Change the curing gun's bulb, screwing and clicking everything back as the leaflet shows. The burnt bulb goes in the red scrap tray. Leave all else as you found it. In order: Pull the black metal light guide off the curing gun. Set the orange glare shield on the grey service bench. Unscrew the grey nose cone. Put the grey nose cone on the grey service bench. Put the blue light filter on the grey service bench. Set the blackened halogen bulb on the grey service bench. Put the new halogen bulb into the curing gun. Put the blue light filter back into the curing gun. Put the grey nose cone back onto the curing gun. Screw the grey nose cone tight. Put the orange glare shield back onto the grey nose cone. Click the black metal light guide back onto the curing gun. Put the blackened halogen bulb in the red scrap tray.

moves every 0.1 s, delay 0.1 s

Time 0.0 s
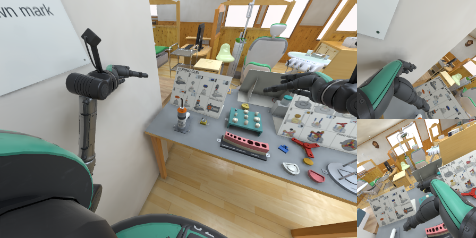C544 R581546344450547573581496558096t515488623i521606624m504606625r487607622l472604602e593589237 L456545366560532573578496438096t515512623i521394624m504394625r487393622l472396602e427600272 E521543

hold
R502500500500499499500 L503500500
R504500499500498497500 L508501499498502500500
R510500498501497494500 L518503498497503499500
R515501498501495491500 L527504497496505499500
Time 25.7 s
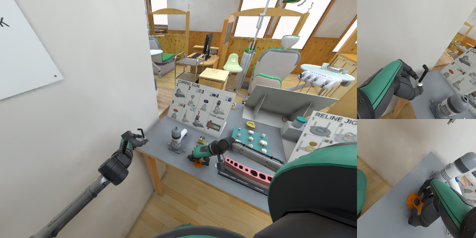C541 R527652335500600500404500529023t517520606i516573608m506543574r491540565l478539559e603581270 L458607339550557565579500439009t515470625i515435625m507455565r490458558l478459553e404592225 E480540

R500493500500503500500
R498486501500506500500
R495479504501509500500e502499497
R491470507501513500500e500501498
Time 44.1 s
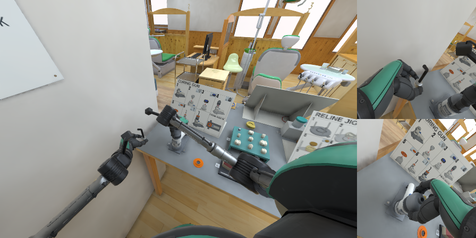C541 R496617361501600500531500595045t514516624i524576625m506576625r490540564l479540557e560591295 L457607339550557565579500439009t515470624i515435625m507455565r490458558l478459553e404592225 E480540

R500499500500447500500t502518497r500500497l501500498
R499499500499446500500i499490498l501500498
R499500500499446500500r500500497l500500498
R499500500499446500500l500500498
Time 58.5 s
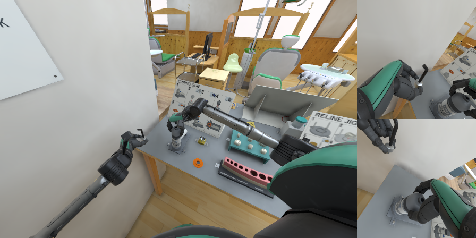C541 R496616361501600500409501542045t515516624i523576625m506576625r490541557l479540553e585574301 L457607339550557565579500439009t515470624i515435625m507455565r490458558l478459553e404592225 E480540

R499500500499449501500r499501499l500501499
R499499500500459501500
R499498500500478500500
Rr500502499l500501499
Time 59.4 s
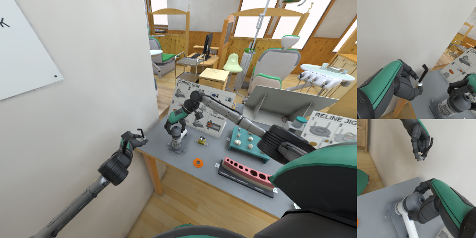C541 R496615361500600500401500488045t515516624i524576625m506576625r490543556l478542551e577572307 L457607339550557565579500439009t515470624i515435625m507455565r490458558l478459553e404592225 E480540

R500496500
R500490500
R500484500
R500476500
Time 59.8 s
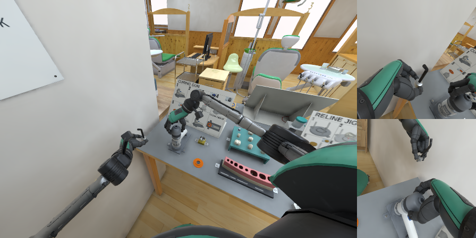C541 R496613361500600500401500488045t515516624i524576625m506576625r490543556l478542551e577571307 L457607339550557565579500439009t515470624i515435625m507455565r490458558l478459553e404592225 E480540

R501471499 Lt499493498
R505471495
R510475489
R516485483
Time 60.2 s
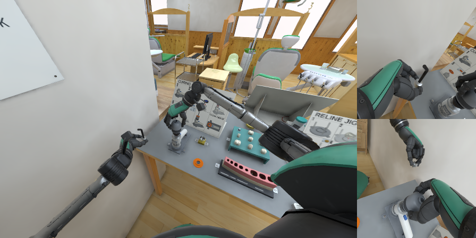C541 R497602359500600500401500488045t515516624i524576625m506576625r490543556l478542551e580568308 L457607339550557565579500439009t514469624i515435625m507455565r490458558l478459553e404592225 E480540

R521496477
R524509473
R526518471
R527527470499499500500 Lt502494499
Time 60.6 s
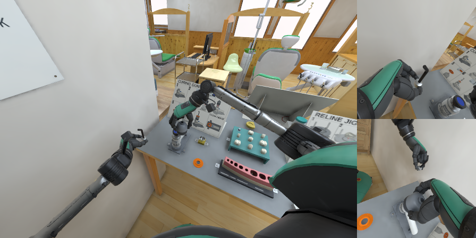C541 R505601350500600500401500489045t515516624i524576625m506576625r490543556l478542551e593567300 L457607339550557565579500439009t513469624i515435625m507455565r490458558l478459553e404592225 E480540

R527532470
R526536471
R526536472499500500500
R526536471
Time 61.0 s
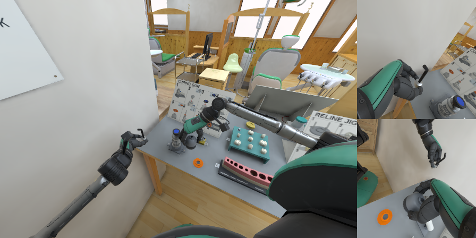C541 R515613339500600500401500488045t515516624i524576625m506576625r490543556l478542551e603564292 L457607339550557565579500439009t515470624i515435625m507455565r490458558l478459553e404592225 E480540

R526536471
R525536472
R524536473
R521533477
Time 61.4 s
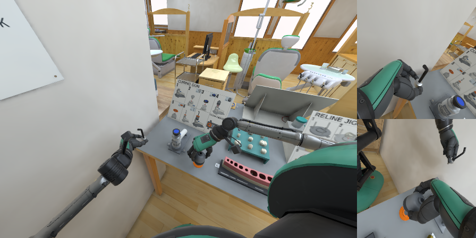C541 R527630327500600500401500488045t515516624i524576625m506576625r490543556l478542551e613555282 L457607339550557565579500439009t515470624i515435625m507455565r490458558l478459553e404592225 E480540

R516530483
R510524490
R505517494
R502510498
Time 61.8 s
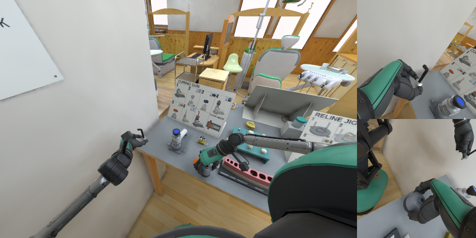C541 R533642320500600500401500488045t515516624i524576625m506576625r490543556l478542551e614555280 L457607339550557565579500439009t515470624i515435625m507455565r490458558l478459553e404592225 E480540

R500505499t500514498i499493499m500494499
Rt500505500i500498500m500498500
R500500500t500499500i500501500m500501500
Rt500499500i500501500m500501500
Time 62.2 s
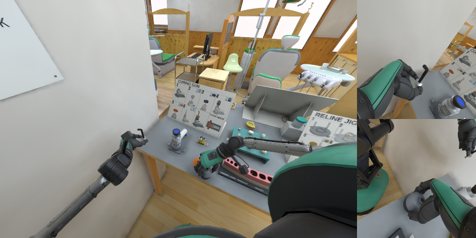C541 R534644320500600500401500488046t515515625i524576626m506577625r490543556l478542551e614556279 L457607339550557565579500439009t515470624i515435625m507455565r490458558l478459553e404592225 E480540

Rt500498500i500502500m500502500
Rt500498500i500503500m500502500
Rt500495500i500506500m500506500r500499501l500499501
Rt500496500m500505500r500499502l500500503
Rt500498500m500503500r500498506l500499503
